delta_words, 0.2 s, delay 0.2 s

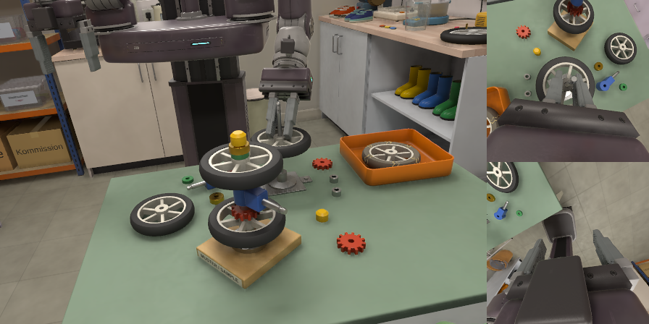R -367 133 764, 0 100 0, -99 0 13, 94. L 46 272 663, -23 76 -61, -93 0 36, 23. Camera 394, -4 45 89, 100 9 0

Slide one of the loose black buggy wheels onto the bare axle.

R near 1 L down 53 tipright 1 close 13
